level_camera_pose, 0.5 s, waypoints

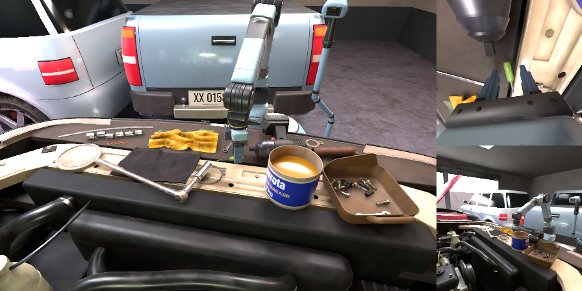R 61 536 682, 0 100 0, 10 0 -99, 44. Camera 562, -1 59 81, 100 1 0
R515634421500600500510500401044

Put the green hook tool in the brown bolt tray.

R515637421500600500510500401044
